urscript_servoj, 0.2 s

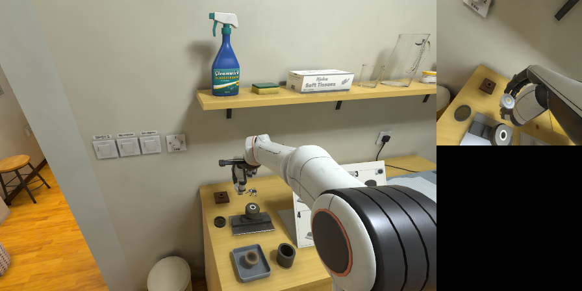R joints -17 18 94 -9 35 -8, 704 223 1043, 2 0 -100, 96 29 2, 39, tips 22 37 176, 34 97 177, 9 98 177, -14 60 80, -31 60 73. Torso joints 505. Base. Camera 31 176 1599, 86 18 -48, 20 -98 0
servoj([-0.3031, 0.3133, 1.6421, -0.1631, 0.6026, -0.1416])
rq_move(182)
set_thumb([0.022, 0.037, 0.176])
set_index([0.034, 0.097, 0.177])
set_middle([0.009, 0.098, 0.177])
set_ring([-0.014, 0.060, 0.080])
set_little([-0.031, 0.060, 0.073])
set_torso([0.505])
set_base([0.000, 0.000, 0.0000])

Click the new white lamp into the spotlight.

servoj([-0.2597, 0.2042, 1.7583, -0.1552, 0.6160, -0.1614])
rq_move(209)
set_thumb([0.023, 0.053, 0.172])
set_index([0.032, 0.089, 0.176])
set_middle([0.008, 0.090, 0.174])
set_ring([-0.015, 0.060, 0.079])
